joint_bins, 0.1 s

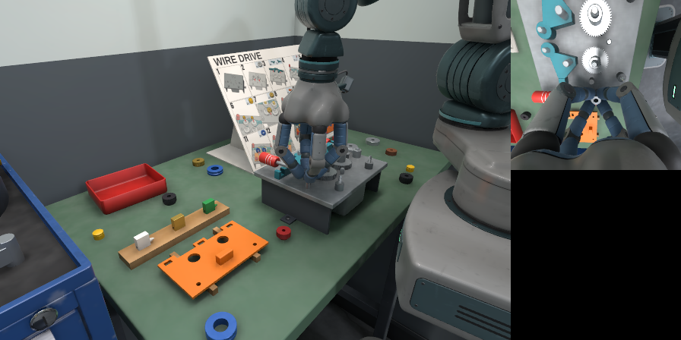R joints 64 -111 4 125 2 50 -83, 347 64 109, 3 -1 -100, -61 79 -2, 11, tips 0 -14 157, 15 0 156, 0 16 157, -15 0 157. Torso joints 571. Base. Camera 133 524 364, 52 -72 -45, -82 -58 -1

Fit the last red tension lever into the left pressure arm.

128 128 128 128 128 128 128 0 128 128 128 129 129 129 129 128 128 128 128 128 128 128 128 128
